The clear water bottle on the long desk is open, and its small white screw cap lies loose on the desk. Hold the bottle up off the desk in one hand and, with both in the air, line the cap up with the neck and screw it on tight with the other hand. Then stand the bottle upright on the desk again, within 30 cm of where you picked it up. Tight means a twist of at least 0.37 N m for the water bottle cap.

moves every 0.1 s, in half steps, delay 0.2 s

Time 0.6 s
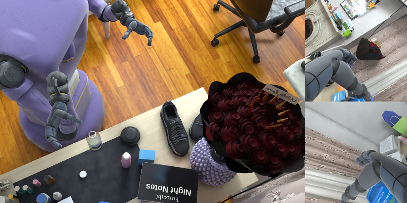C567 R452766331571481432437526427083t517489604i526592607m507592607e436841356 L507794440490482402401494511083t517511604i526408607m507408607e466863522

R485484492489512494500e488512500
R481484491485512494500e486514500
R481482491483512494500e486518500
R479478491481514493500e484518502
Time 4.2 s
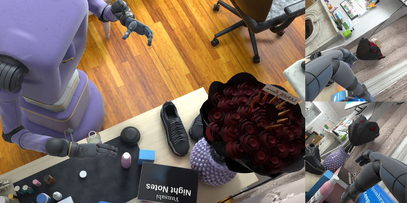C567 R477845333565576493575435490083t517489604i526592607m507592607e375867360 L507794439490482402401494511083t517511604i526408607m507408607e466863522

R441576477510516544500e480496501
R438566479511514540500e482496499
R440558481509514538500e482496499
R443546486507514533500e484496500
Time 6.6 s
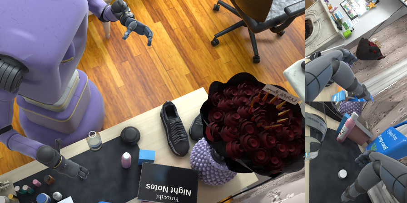C567 R445880323500600500592500460083t517491605i526590607m507590607e363865361 L507794439490482402401494511083t517509605i526410607m507410607e466863522

R520560503t500506500i500495500m500495500 Lt500486502i500507501m500503501
R510552501t500505500i500495500m500495500 Lt500501500i500501500m500501500
R504540503t500504500i500495500m500495500
R500530502t500505500i500495500m500495500 Lt500506499
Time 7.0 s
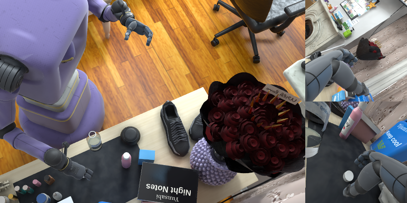C567 R450893323500600500592500460069t517499606i526584607m507584607e365868365 L507794439490482402401494511070t517501606i526415607m507415607e466863522

R500516502t500505500i500495500m500495500
Rt500505500i500495500m500495500
Rt500504500i500495500m500495500
Rt500504500i500495500m500495500
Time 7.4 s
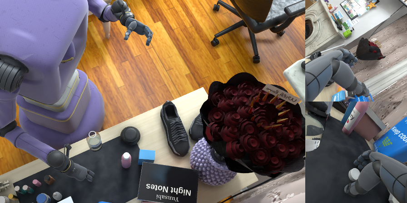C567 R451900323500600500592500460059t517503606i526578607m507578607e365869367 L507794439490482402401494511074t517504606i526415607m507415607e466863522

Rt500504500i500495500m500495500
Rt500504500i500495500m500495500
Rt500504500i500495500m500495500
Rt500504500i500495500m500495500
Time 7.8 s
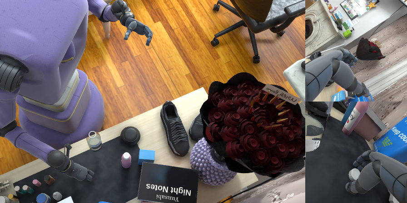C567 R451900324500600500592500460048t517509606i526572607m507572607e365869367 L507794439490482402401494511074t517505606i526415607m507415607e466863522

Rt500504500i500495500m500495500
R498498500t500504500i500495500m500495500
Rt500504500i500495500m500495500
Rt500504500i500495500m500495500
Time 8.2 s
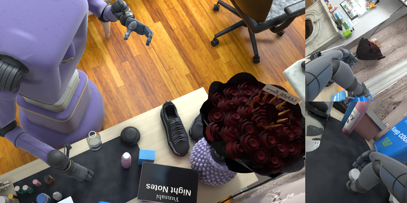C567 R451900324500600500592500460039t517513606i526568607m507568607e365869367 L507794439490482402401494511074t517505606i526415607m507415607e466863522

R498498502t500504500i500495500m500495500
Rt500504500i500495500m500495500
Rt500499500i500495500m500499500
Rt500499500i500495500m500501500
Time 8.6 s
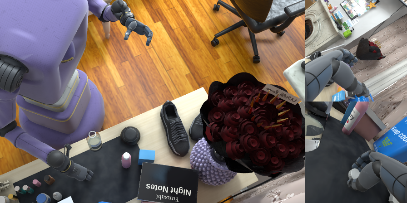C567 R451900323500600500592500460028t517518606i526561607m507561607e365868367 L507794439490482402401494511074t517505606i526415607m507415607e466863522

Ri500494500
R498496502
R500482500
R502460498i500494500e511498492
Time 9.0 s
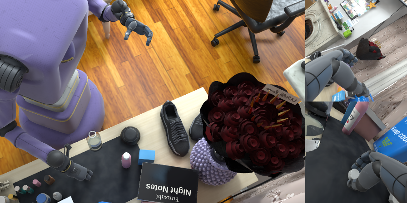C567 R451900323500600500592500460027t517516606i526559607m507559607e365868367 L507794439490482402401494511074t517505606i526415607m507415607e466863522

R504432499 L500504502503500496500
R506412499 L504512503507500491500
R507400497i500494499 L505518505514498486500
R508392497 L507524505517498482500
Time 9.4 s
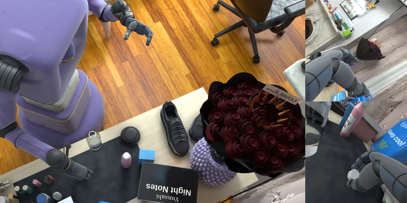C567 R451892323500600500592500460027t517516606i526558607m507558607e367868365 L507795439490483402401495511074t517505606i526415607m507415607e466863522

R508388499500500498500 L509532505521498477500
R512390504t500509499i500495498m500497499 L513540506526498471500
R527396520501504496500t501520495i500487495m500493497 L515542506529498470500
R547408539497508492500t502529491i500481492m500489496 L514544504531498468500
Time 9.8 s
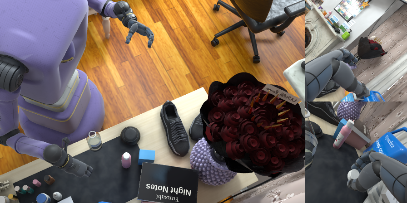C567 R453870322500600500592499460027t517516606i526558607m507558607e372864355 L509801440490497401401507510074t517505606i526415607m507415607e467861530

R566432560496512485500t502530490i500479491m500488496e579498495 L514544504531496468500
R578456576495514481500e582510518 L513544506531496468500
R585472585495516481500e581512530 L515546506531498468500
R587480587496516483500t502530489e583508538 L514544504531498468500
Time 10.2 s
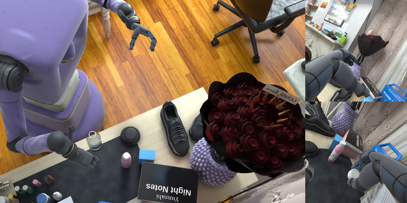C567 R463851330507600498589493455022t517519606i526557606m507557606e387860348 L512812440494522403405528512074t517505606i526415607m507415607e469857539

R588490589498514488500 L512544504531498468500
R588502589499514494500 L512546502529498468500
R586514591502512500500 L514546502529496468500
R582526590503510505500 L512546502531496470500
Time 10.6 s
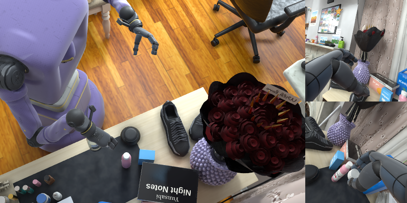C567 R483847349518598493582482446022t517519606i526557607m507557607e404863356 L516823441504544411413546519074t517505606i526415607m507415607e470853545

R578536588505508509500e569482544 L512546502531498470500
R578542588506508513500e566464515 L512544502531498468500
R577548584508508515500e568452502 L512546502531496468500
R570554577508508513500e563456513 L510546501529496468500
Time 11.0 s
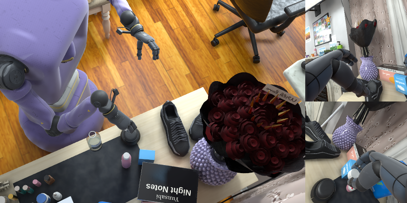C567 R501852369513599494578486439022t517519606i526557607m507557607e421861368 L520834442519561423426560529074t517505606i526415607m507415607e471851547

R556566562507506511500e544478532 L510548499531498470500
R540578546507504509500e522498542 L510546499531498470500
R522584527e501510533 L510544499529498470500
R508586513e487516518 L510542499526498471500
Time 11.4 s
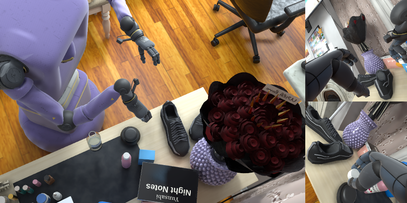C567 R517865385502600498575497434022t518519606i526557607m507557607e434853372 L523845442537570439441568543074t517505606i526415607m507415607e470852547

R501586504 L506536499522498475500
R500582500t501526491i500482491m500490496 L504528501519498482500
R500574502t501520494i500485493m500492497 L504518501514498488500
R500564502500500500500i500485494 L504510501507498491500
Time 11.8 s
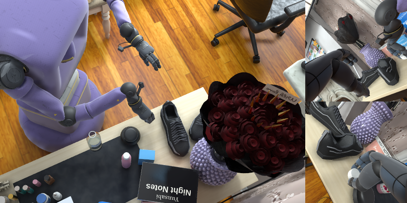C567 R520884389500600500574500433021t517520605i526556607m507556607e433856377 L526855443553571454455570556074t517505606i526415607m507415607e469854546

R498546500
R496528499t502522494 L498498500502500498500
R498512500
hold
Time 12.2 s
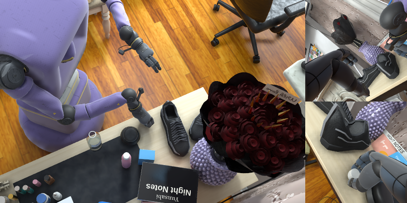C567 R521898390500600500574500433022t516518605i526556607m507556607e430858379 L527858443558571460459568560074t517505606i526415607m507415607e468855545

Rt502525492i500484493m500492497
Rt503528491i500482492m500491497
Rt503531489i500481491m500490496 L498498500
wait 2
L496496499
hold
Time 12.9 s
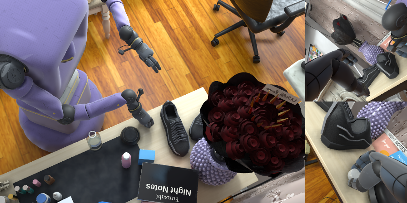C567 R521900390500600500574500433022t516518605i526556606m507556606e430858380 L527858443558571460459568561074t517505606i526415607m507415607e468855545

hold
L498496500
hold
R496500499t502516496i500490496m500495498
R496498499t501500500i500499500m500499500
R496496499t500498500i500502500m500502500
R498496500t500497500i500504500m500504500
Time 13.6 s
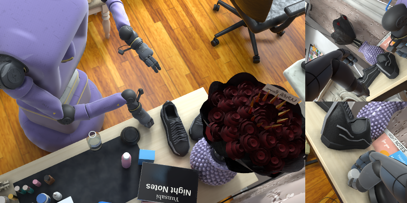C567 R521900390500600500574500433022t516518605i526556606m507556606e430858380 L527858443558571460459568561074t517505606i526415607m507415607e468855545

Rt500492500i500512500m500511500
Rt500480499i500525500m500523500
R498488500t501475498i500536497m500530500
R496472501t501482498i500536494m500524499
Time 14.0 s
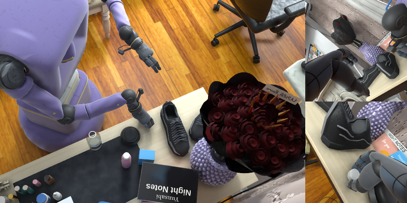C567 R521900390500600500574500433032t516513606i526561606m507561606e430858380 L527858443558571460459568561074t517505606i526415607m507415607e468855545

R495448503t500490499i500516498m500512500
R493426505i500503501
R477418509505498497500i500497501e499496480
R451428517512492490500e471512464
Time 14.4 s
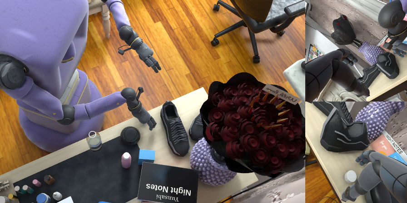C567 R520894390500600500574500433083t517490604i526595605m507595605e431858379 L527858443558571460459568561074t517505606i526415607m507415607e468855545

R424460524519484482500e432532452
R401502528527476478500i500499500m500499500e392548452
R389528531532474474500e359548454
R385532530532476472500
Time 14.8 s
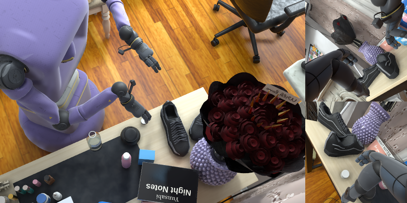C567 R511880394508599508578499438083t517488604i526593606m507593606e424861372 L527858443558571460459568561074t517505606i526415607m507415607e468855545

R382528522534480473500
R380520507536488471500
R386510494536498471500 L497500495500500502500
R396498481536508473500 L496504485503502505500
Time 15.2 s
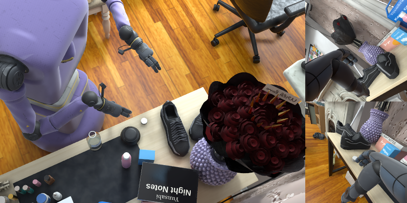C567 R487886400523591535588496452083t517489604i526592606m507592606e390868362 L527858443558571460459568561074t517505606i526415607m507415607e468855545

R403492472534516476500 L495508475507502509500
R408486467533520478500 L493514461512504514500e537486465
R409484461533522478500 L491520446516504518500e543482452
R409482455536526477500 L491522436517504521500
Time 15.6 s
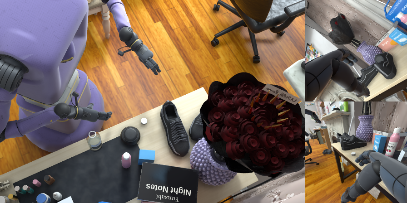C567 R467887398540574554585492448083t517489604i526592606m507592606e355861359 L527859441556573461458566562074t517505606i526415607m507415607e470854542

R408480453538528477500 L488524430521506523500
R409480445536532477500 L487528423522506527500
R425478429531538478500 L487530419522506529500
R449476416527540482500 L488532415524508530500
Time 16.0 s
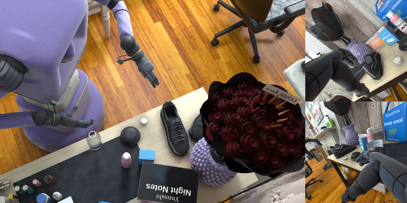C567 R445881388563547562571496430083t517489604i526592606m507592606e328847368 L524865426541586470450549572074t517505606i526415607m507415607e479851529

R486478411516538488500 L490532416524508530500
R517480411505536497500 L488532415522506527500
R536482420496532501500 L489530422521506525500
R539484437494526501500 L489524434519506523500e498458403
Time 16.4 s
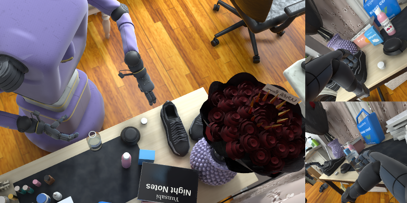C567 R435876370583527548550503413083t517488604i526592606m507592606e319840382 L522873408519597485446523581074t517505606i526415607m507415607e485845507

R530488456496518501500 L493516452514504518500e500456427
R518492474498510502500 L496508473507502509500e500466456
R508494489498506502500 L497502490504500503500e501482480
L498498500e501496494
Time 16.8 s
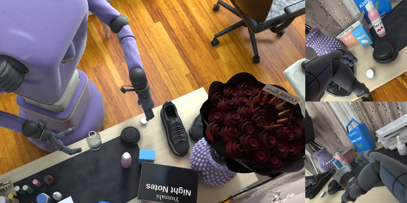C567 R443873355591529531532501405083t517488604i526592606m507592606e326851388 L519879394502600499448502585074t517505606i526415607m507415607e485836486

Le500502500
L500496502498500500500
hold
hold
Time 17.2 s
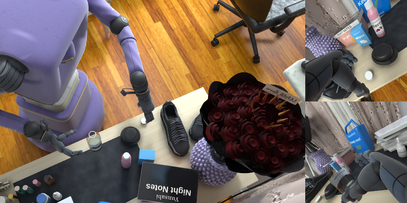C567 R444873353591530528530500405083t517488604i526592606m507592606e328852389 L519880392500600501448500585074t517505606i526415607m507415607e485834484

hold
hold
L501496506
hold
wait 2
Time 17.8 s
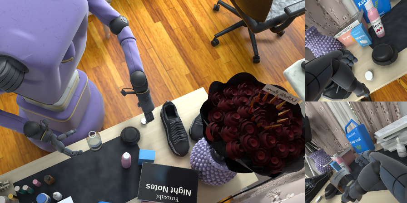C567 R444873353591530529530500405083t517488604i526592606m507592606e328852389 L519880392500600500448500585074t517505606i526415607m507415607e485835484

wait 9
R511504508501500492500
R527510512505500482500
R542514514507500477500
R552516517508500475500
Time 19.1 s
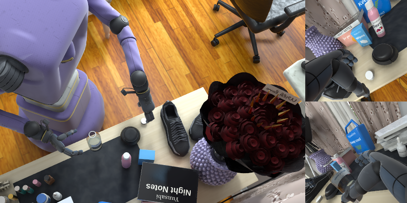C567 R445873354592527529530500405083t517488604i526592606m507592606e329853389 L519880392500600500448500585074t517505606i526415607m507415607e485835484

R552512519507498479500
R548508519504498486500
R544504516
R542500514
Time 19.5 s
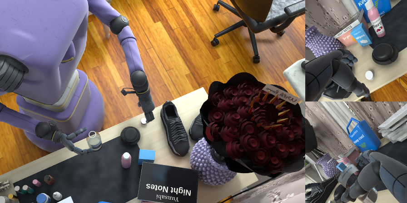C567 R456876357595510530530500405083t517488604i526592606m507592606e339862392 L519880392500600500448500585074t517505606i526415607m507415607e485835484

R537500513
R527500512
R513500506
R504498503
